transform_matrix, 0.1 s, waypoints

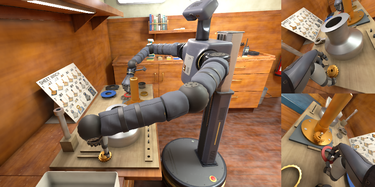R 492 -108 49, 0 1 -100, 42 91 1, 1, tips 18 34 106, 19 56 108, 6 45 63, -10 42 56, -22 42 51. L 594 420 65, -10 -6 -99, -42 91 -1, 46, tips 15 -5 124, 15 -88 125, 6 -44 74, -10 -40 66, -21 -39 60. Base. Camera 454 867 510, -3 -90 -43, -100 6 -4
right matrix: -0.909 0.416 0.001 0.492 0.416 0.909 0.013 -0.108 0.004 0.012 -1.000 0.049; gripper: 0.001; thumb: 0.018 0.034 0.106; index: 0.019 0.056 0.108; middle: 0.006 0.045 0.063; ring: -0.010 0.042 0.056; little: -0.022 0.042 0.051
left matrix: -0.903 -0.418 -0.103 0.594 -0.414 0.908 -0.059 0.420 0.118 -0.011 -0.993 0.065; gripper: 0.046; thumb: 0.015 -0.005 0.124; index: 0.015 -0.088 0.125; middle: 0.006 -0.044 0.074; ring: -0.010 -0.040 0.066; little: -0.021 -0.039 0.060
base: 0.000 0.000 0.000

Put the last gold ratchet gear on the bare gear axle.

right matrix: -0.904 0.428 -0.005 0.461 0.428 0.904 0.012 -0.128 0.010 0.009 -1.000 0.048; gripper: 0.000; thumb: 0.018 0.039 0.104; index: 0.020 0.051 0.105; middle: 0.006 0.044 0.063; ring: -0.011 0.042 0.057; little: -0.021 0.041 0.051
left matrix: -0.926 -0.367 -0.086 0.598 -0.365 0.930 -0.033 0.421 0.092 0.001 -0.996 0.056; gripper: 0.045; thumb: 0.015 -0.006 0.124; middle: 0.007 -0.044 0.074; little: -0.021 -0.039 0.059
